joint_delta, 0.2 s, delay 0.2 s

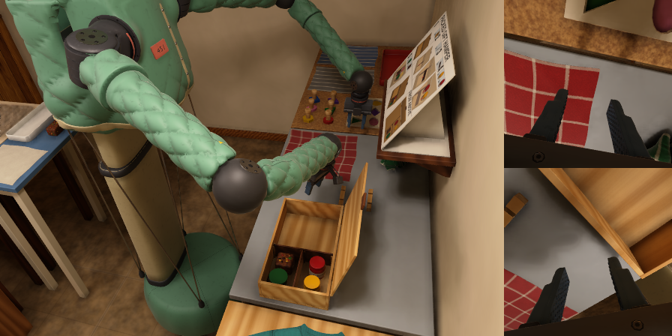R joints 74 31 -110 102 85 -64 -80, 623 -32 118, -23 10 -97, -47 -88 2, 46. L joints 66 56 -100 91 -105 62 -52, 729 423 76, -3 0 -100, 100 -3 -3, 46. Torso joints 934. Base. Camera 800 -1072 1129, -27 71 -65, 96 28 -10

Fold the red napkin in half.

R484412516418435514814500 L501500500502499500502500 B500500500
